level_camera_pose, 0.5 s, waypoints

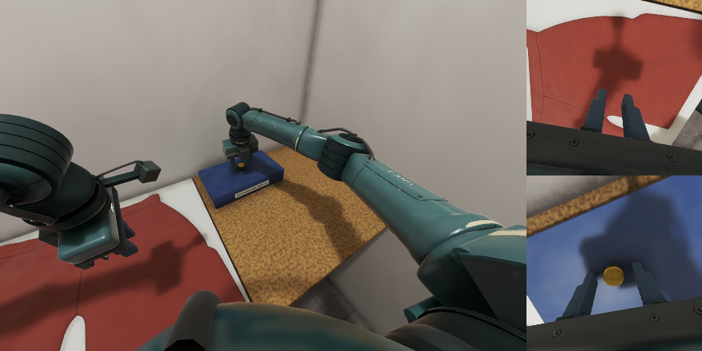R -82 397 527, -7 99 16, 91 -1 42, 50. L -242 291 163, -12 98 18, 53 22 -82, 22. Base. Head -17 40. Camera 1271, 0 64 77, 100 0 0
R480599382493599516591499542050 L440573291488598518553522418022 B500500500 E500500

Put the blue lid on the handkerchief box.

R488578368493599515591500542050 E499500
